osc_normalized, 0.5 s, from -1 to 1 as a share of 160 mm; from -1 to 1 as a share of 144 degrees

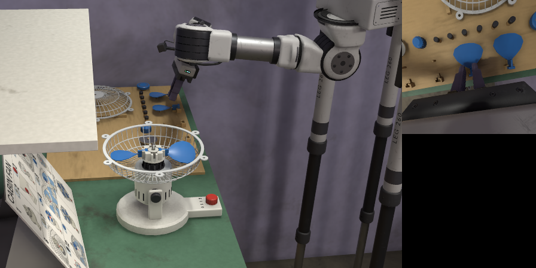R 450 -474 66, 32 -11 -94, -34 -94 -1, 15. Base. Camera 1358 1205 930, -46 -76 -46, -87 50 4

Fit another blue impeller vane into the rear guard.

[-0.007, -0.005, -0.066, 0.000, 0.000, -0.014, 0.72, 0.000, 0.000, 0.000]
